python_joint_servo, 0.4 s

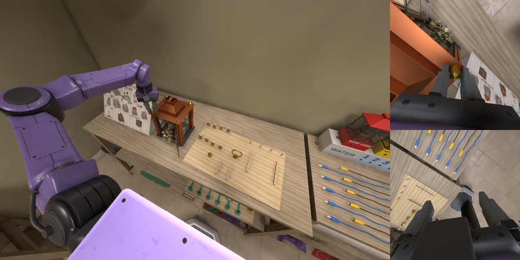R joints 167 17 -22 85 17 -91 48, 462 -479 400, 0 0 -100, -71 -71 0, 94. L joints 140 68 32 89 78 97 -166, 500 477 225, 0 0 -100, -54 84 0, 26. Torso joints 842. Base. Head 26 50. Camera 119 34 693, 58 28 -77, 44 -90 0
right.servo_j([2.912, 0.293, -0.391, 1.480, 0.291, -1.590, 0.845])
right.gripper.move(0.094)
left.servo_j([2.448, 1.187, 0.563, 1.548, 1.354, 1.698, -2.901])
left.gripper.move(0.026)
torso.move(0.842)
base.move(0.000, 0.000, 0.000)
head.move(0.455, 0.873)

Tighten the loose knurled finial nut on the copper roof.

left.servo_j([2.432, 1.198, 0.602, 1.544, 1.325, 1.732, -1.938])
left.gripper.move(0.038)
